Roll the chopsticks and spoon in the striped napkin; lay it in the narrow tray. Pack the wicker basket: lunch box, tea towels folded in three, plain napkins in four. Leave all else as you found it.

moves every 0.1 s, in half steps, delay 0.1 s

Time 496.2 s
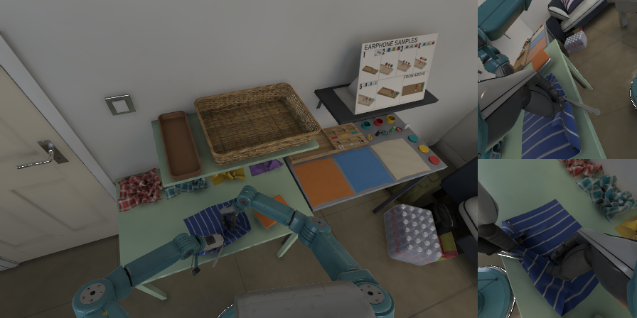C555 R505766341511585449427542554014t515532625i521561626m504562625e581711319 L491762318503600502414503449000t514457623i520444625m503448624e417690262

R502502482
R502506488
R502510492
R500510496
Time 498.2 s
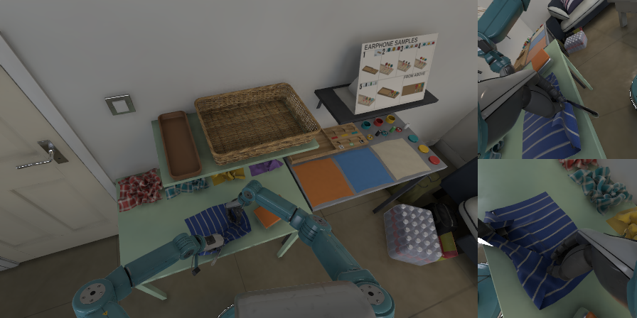C555 R511769351512585449427542553015t516532625i521563626m504562625e580709320 L491762318503600502414503449000t514457623i520444625m503448624e417690262

R506500518
R504500514
R504500510
hold
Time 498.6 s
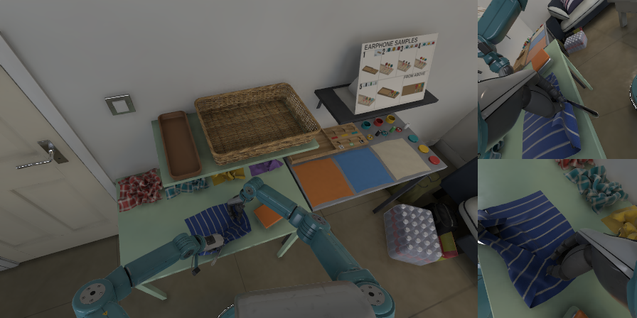C555 R513769355512585449427542553014t516532625i521562626m504562625e579707321 L491762318503600502414503449000t514457623i520444625m503448624e417690262

hold
R500500500
hold
Rt500499500i500501500m500501500
R502496502504502504500 L500496500
R506492504508506506500t500498500i500502500m500502500 L500492500
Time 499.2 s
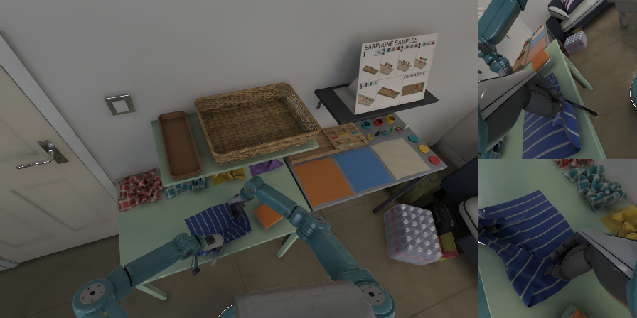C555 R513769356512585449427542554015t515532625i521562626m504562625e579707321 L491762318503600502414503449000t514457623i520444625m503448624e417690262

R510490504512510508500 L502488500
R512488506514512510500t500498500i500502500m500502500e552508497 L502488500
R514486506518512510500 L502486500
R514484508520514510500t500498500i500502500m500502500 L504482500
